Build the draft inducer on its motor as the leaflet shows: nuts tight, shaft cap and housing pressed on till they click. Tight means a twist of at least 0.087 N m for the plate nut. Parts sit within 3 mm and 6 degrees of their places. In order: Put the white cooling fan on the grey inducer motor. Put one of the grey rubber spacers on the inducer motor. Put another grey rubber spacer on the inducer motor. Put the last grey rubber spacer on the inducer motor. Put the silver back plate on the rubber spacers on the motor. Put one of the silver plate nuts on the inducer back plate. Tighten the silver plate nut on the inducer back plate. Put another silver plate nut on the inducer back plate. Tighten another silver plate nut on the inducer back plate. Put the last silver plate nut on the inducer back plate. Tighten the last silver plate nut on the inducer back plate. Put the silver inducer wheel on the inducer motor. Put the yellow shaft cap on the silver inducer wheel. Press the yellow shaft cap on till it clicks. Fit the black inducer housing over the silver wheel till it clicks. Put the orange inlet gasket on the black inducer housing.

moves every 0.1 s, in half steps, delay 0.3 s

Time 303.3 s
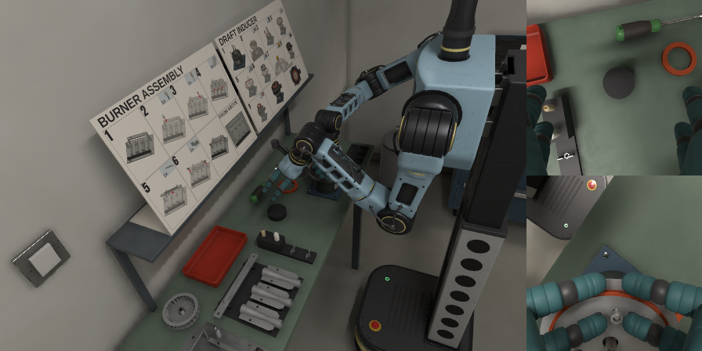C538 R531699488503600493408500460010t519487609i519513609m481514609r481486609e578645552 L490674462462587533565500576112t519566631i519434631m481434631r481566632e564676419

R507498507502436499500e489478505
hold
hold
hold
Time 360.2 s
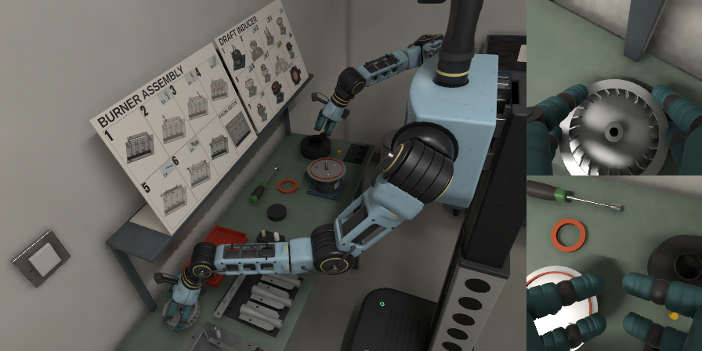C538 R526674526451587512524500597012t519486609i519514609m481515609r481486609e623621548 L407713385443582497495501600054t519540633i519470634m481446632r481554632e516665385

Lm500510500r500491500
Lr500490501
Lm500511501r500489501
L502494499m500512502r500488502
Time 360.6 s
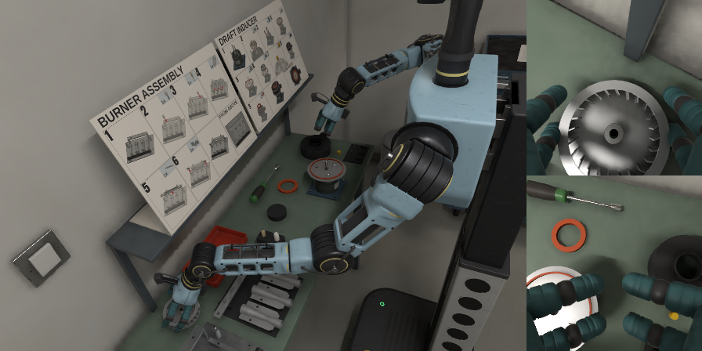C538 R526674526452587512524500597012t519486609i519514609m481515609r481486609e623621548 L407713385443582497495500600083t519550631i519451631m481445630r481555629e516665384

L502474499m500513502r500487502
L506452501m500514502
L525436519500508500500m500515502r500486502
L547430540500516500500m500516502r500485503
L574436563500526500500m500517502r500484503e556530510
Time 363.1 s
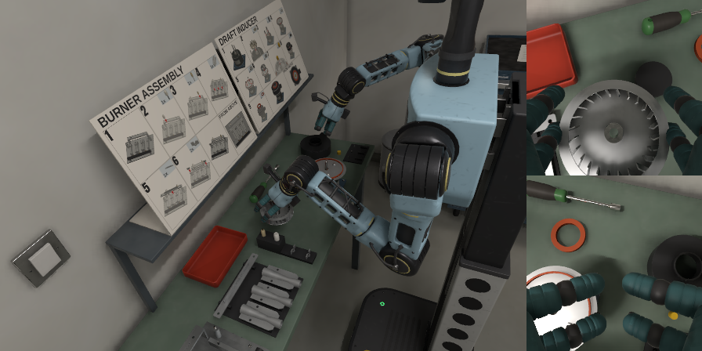C538 R526674527451587512524500597012t519486609i519514609m481515609r481486609e623621548 L485683451461582542575501567083t519550631i519450631m481446631r481554631e560676387

L603474553502532499500m500534499r500469499
L586478540502526499500m500535498
L569482530502520499500m500536498r500468499e498500501
L544488518502514499500e492502499
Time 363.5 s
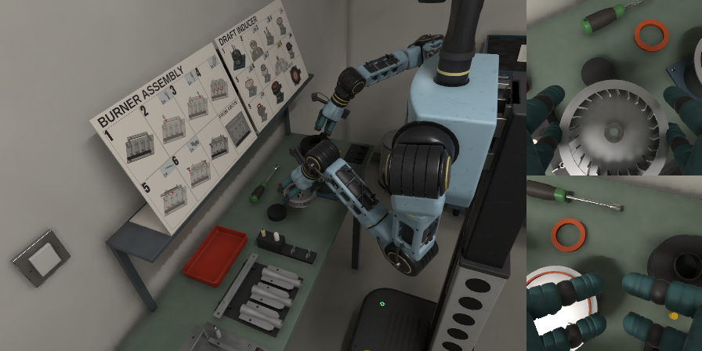C538 R526674527452587512524500597012t519486609i519514609m481515609r481486609e623621548 L504679462470582549586501551083t519550631i519450631m481446631r481553631e563675387

Lm500537498r500467499e489502498
Lm500538497r500466498
L504498499
Lm500539497r500465498
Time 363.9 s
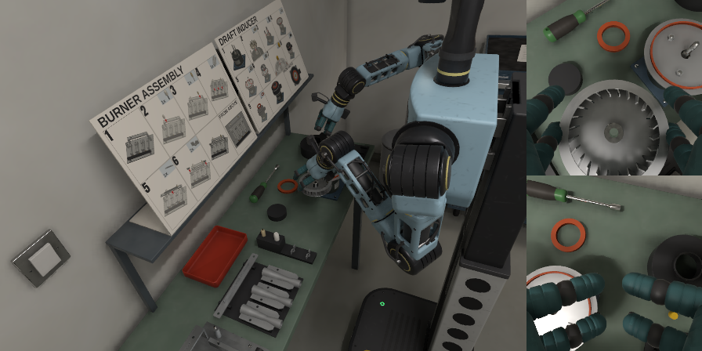C538 R526674527451587512524500597012t519486609i519514609m481515609r481486609e623622548 L514676467475582552591501542083t519550631i519450631m481446631r481553631e563676387

L503498498m500540497
Lr500464498
Lm500541496e485502496
Lm500542496r500463497e473504490
Lr500462497
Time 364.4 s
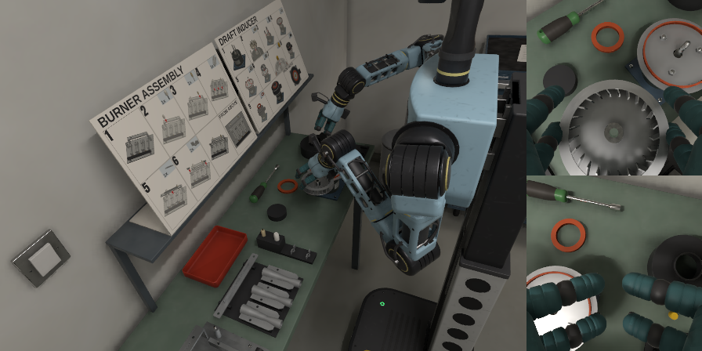C538 R526674527451587512524500597012t519486609i519514609m481515609r481486609e623622548 L515676467476582552591500541083t519550631i519450631m481446631r481553631e563676387

hold
Lm500543496r500461497
hold
Lm500544495r500460496
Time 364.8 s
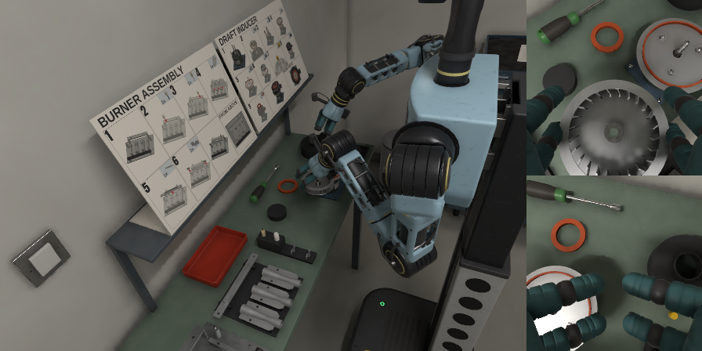C538 R526674527451587512524500597012t519486609i519514609m481515609r481486609e623622548 L515676467476582552591500541083t519550631i519450631m481446631r481553631e560676385

Lr500459496
hold
Lm500545495
Lr500458496
Lm500546495
Lr500457496 B500498500
B500497500
B500496500
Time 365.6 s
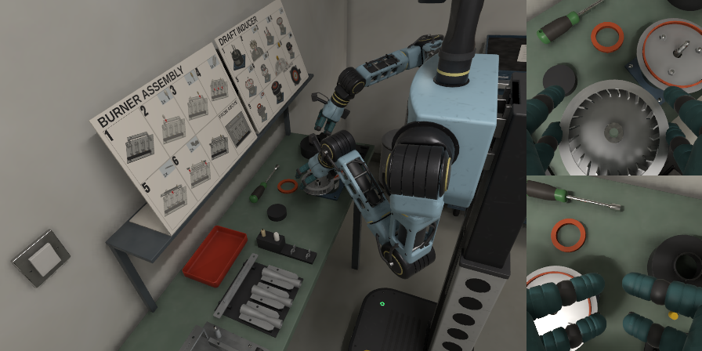C538 R526674527451587512524500597012t519486609i519514609m481515609r481486609e623622548 L515676467477582552591500541083t519550631i519450631m481446631r481553631e560676385

Lr500456496 B500495500
Lr500456495 B500494500
Lr500455495 B500494500
B500493500
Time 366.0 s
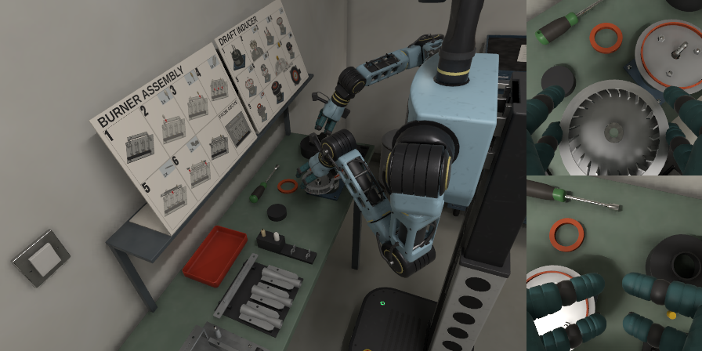C538 R526674528451587512524500597012t519486609i519514609m481515609r481486609e624621550 L516676469477582552591500541083t519550631i519450631m481446631r481553631e560676387

B500492501
Lr500454495 B500491501
B501491500
B501490500
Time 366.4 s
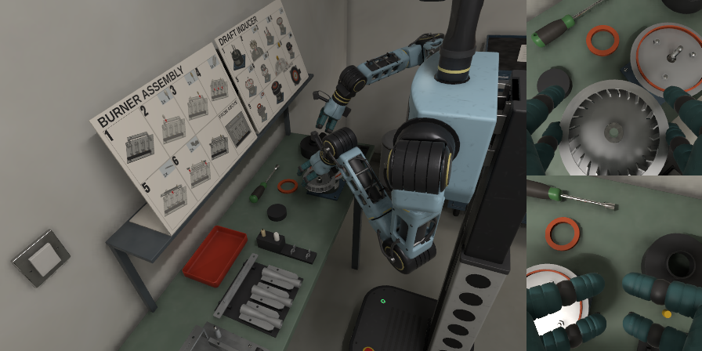C538 R528674530451587512524500597012t519486609i519514609m481515609r481486609e625622552 L517676471477582552591500541083t519550631i519450631m481446631r481553631e562676389

B500490500
B500489500
B500489500
B500489501
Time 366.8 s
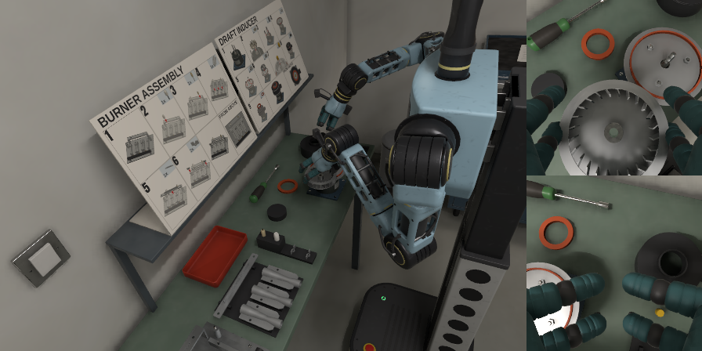C538 R529674534452587512524500597012t519486609i519514609m481515609r481486609e627622556 L518676475477582552591500541083t519550631i519450631m481446631r481553631e563676393

B500489501
B501488500
B501488500
B500489500
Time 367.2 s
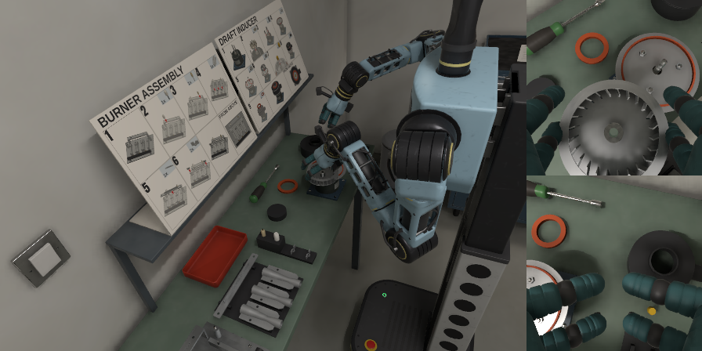C538 R531674538451587512523500597012t519486609i519514609m481515609r481486609e628622560 L520676478476582552591500541083t519550631i519450631m481446631r481553631e565676397

B500489500
B500489500
B500489501
B500490501
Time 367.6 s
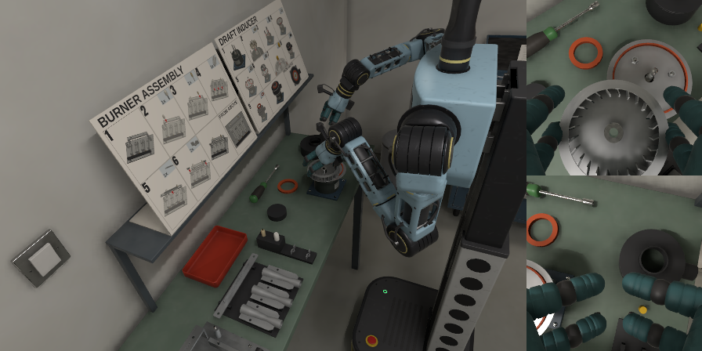C538 R533674542451587512523500597012t519486609i519514609m481515609r481486609e630622564 L522676483476582552591500541083t519550631i519450631m481446631r481553631e567676401

B500490500
B500491500
B500492500
B501493500
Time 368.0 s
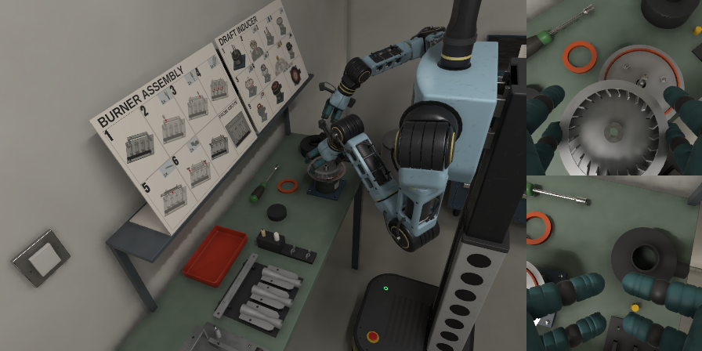C538 R535674546451587512523500597012t519486609i519514609m481515609r481486609e632622568 L524676486476582552591500541083t519550631i519450631m481446631r481553631e569676405

B501493500
B500494500
B500495500
B500496500
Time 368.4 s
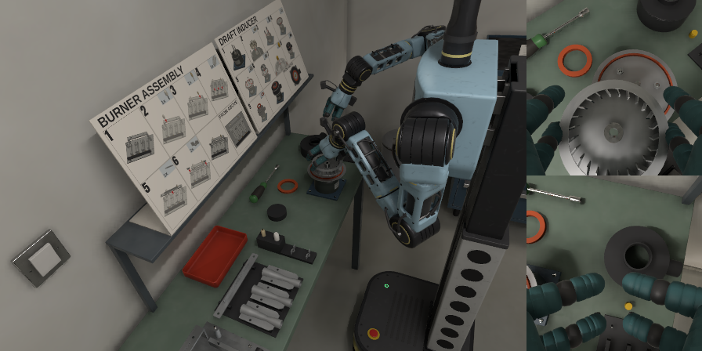C538 R536674549451587512523500597012t519486609i519514609m481515609r481486609e633622571 L525676489476582552591500541083t519550631i519450631m481446631r481553631e571676408

B500496500
hold
hold
B500499500
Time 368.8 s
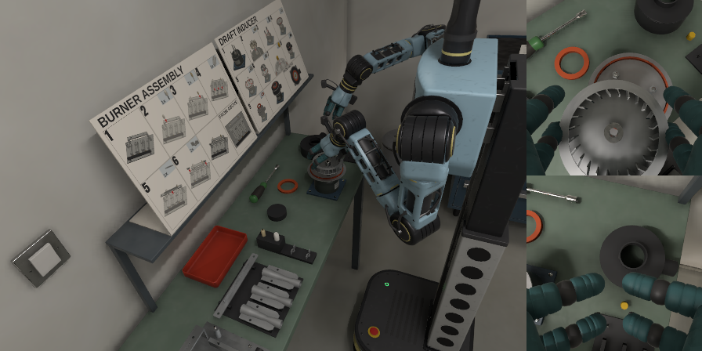C538 R537674550451587512523500597012t519486609i519514609m481515609r481486609e634622573 L526676491476582552591500541083t519550631i519450631m481446631r481553631e572676409

B500498501
B500495501
B500493500
B500491500
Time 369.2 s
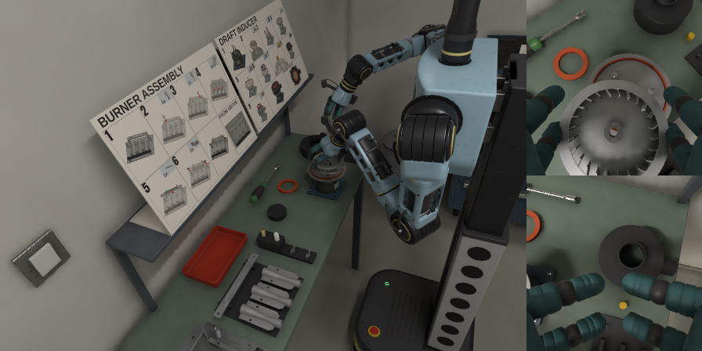C538 R537674551451587512523500597012t519486609i519514609m481515609r481486609e635622573 L526676491476582552591500541083t519550631i519450631m481446631r481553631e572676410

B500491500
B501490500
B501491500
B500492500
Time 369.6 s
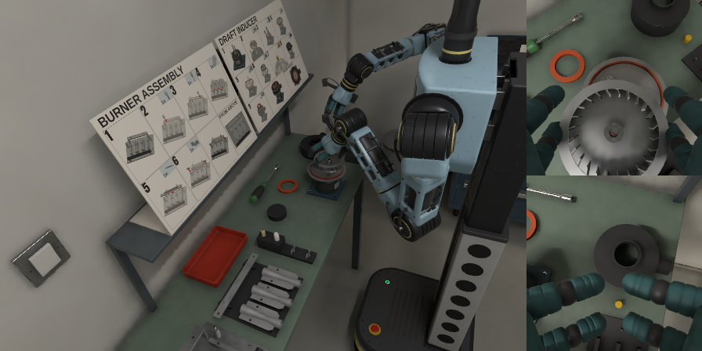C538 R539674554451587511523500597012t519486609i519514609m481515609r481486609e636621576 L528676494476582552591500541083t519550631i519450631m481446631r481553631e573676413

B500495500
B500497500
hold
hold
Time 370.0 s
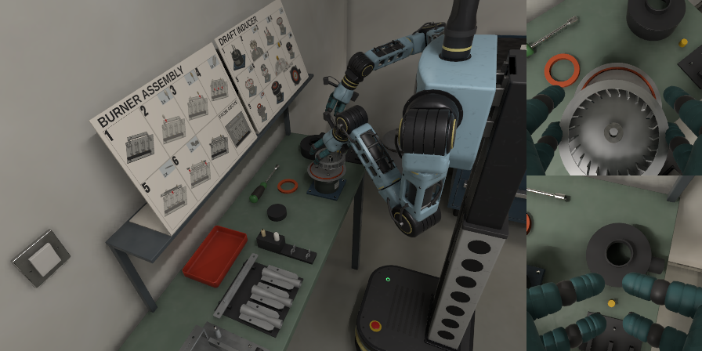C538 R540674557451587511523500597012t519486609i519514609m481515609r481486609e637622579 L529676497476582552591500541083t519550631i519450631m481446631r481553631e575676416

hold
hold
L502496499
L501482502
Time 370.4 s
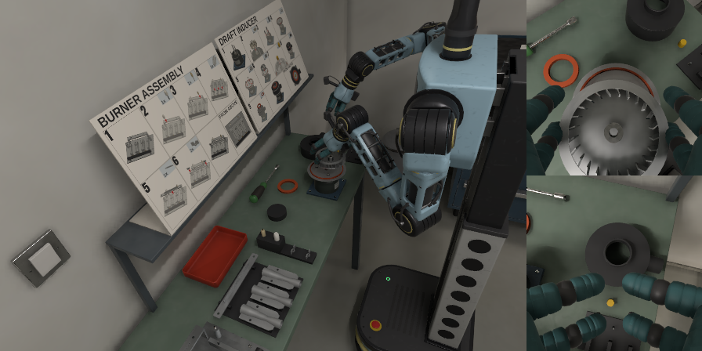C538 R540674557451587512523500597012t519486609i519514609m481515609r481486609e637622579 L529676497476582552591500541083t519550631i519450631m481446631r481553631e575676416

L497470507
L494484516
L493510522
L500530510
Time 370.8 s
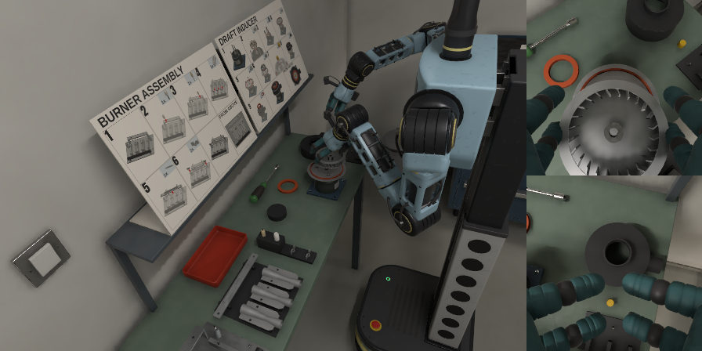C538 R540674557451587512523500597012t519486609i519514609m481515609r481486609e637622579 L529674498476582552591500541083t519550631i519450631m481446631r481553631e574676417

L508534494
L512526482
L512516479
L509508484500502500500
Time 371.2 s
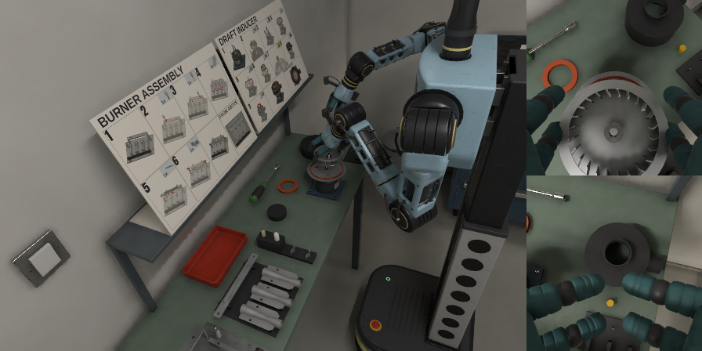C538 R540674557451587511523500597012t519486609i519514609m481515609r481486609e637622579 L529677500476582552591500541083t519550631i519450631m481446631r481553631e574676418

L506506488
hold
hold
hold
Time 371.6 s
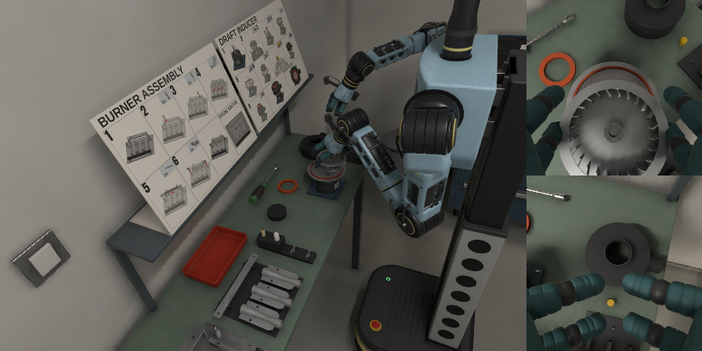C538 R540674557451587512523500597012t519486609i519514609m481515609r481486609e637622579 L530679498477582552591500541083t519550631i519450631m481446631r481553631e576676414

L494500509
L486502522
L481504533
L481506535
L485508528
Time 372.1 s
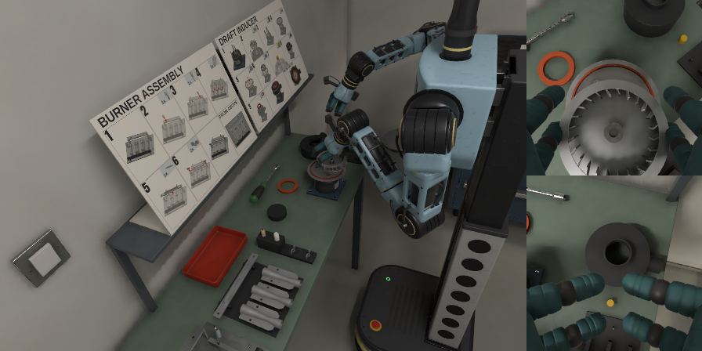C538 R540674557451587512523500597012t519486609i519514609m481515609r481486609e637622579 L530680498477582552592500540083t519550631i519450631m481446631r481553631e575676415

L491508519
L496508508
L498508501
L502510499
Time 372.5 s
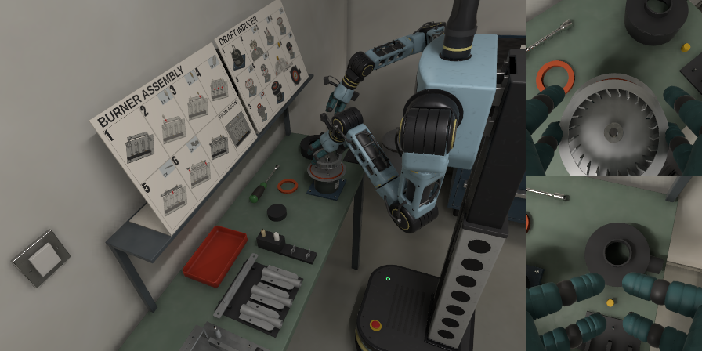C538 R540674557451587512523500597012t519486609i519514609m481515609r481486609e637622579 L527681504477582552592500540083t519550631i519450631m481446631r481553631e573676419

L500514497
L502520496
L502526496
L502528496
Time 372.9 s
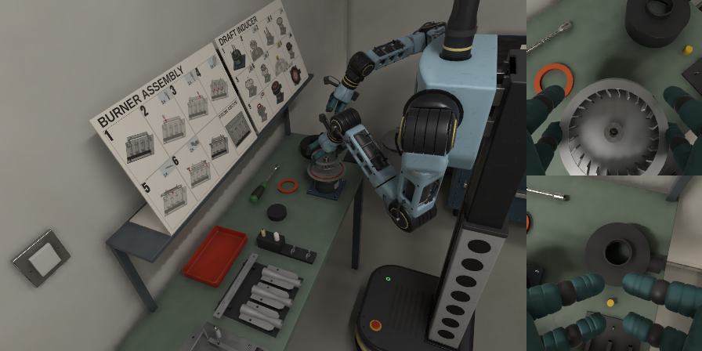C538 R540674557451587512523500597012t519486609i519514609m481515609r481486609e637622579 L527683505477582552591500540083t519550631i519450631m481446631r481553631e574676419

L502526496
L502520496
L502514496
L499508496
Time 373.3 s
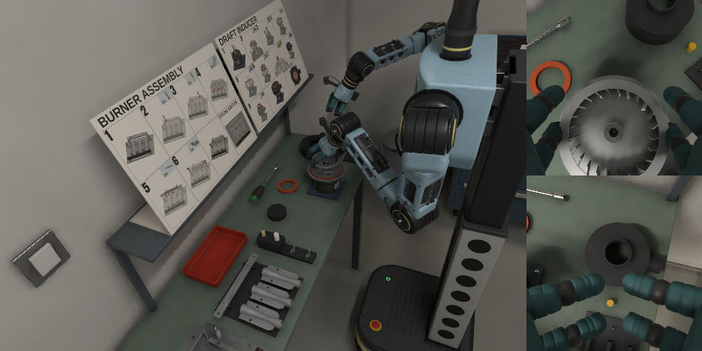C538 R540674557451587512523500597012t519486609i519514609m481515609r481486609e637622579 L527687505477582552592500540083t519550631i519450631m481446631r481553631e574676417

hold
hold
L502500496
hold
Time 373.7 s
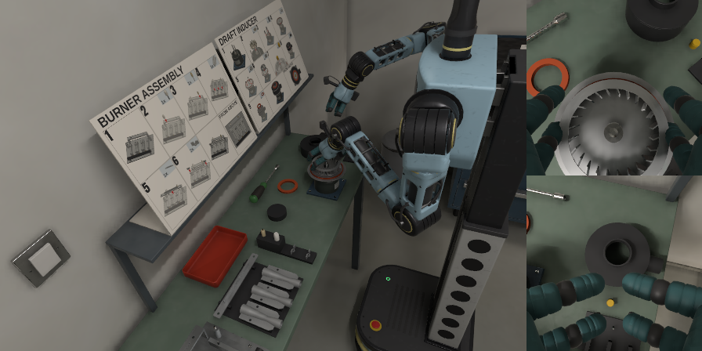C538 R540674557451587512523500597012t519486609i519514609m481515609r481486609e637622579 L527689505477582552592500540083t519550631i519450631m481446631r481553631e575676416

hold
L502500496502500499500t500513499i500487500m500535503r500466503
Lt500514500i500484500m500530506r500471506
Lm500526507r500475507
L500502497500500500500t500507500m500524506r500478506
Lm500522505r500480505
Lm500520504r500482504
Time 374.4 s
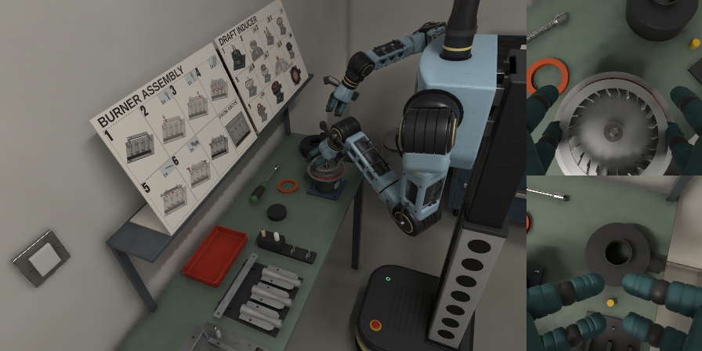C538 R540674557451587512523500597012t519486609i519514609m481515609r481486609e637622579 L527689505477582553591500540107t519562631i519438631m481445633r481553634e575676416

Lm500518504r500484504
Lm500515503r500486503
Lm500513502r500488502
Lm500511502r500489502
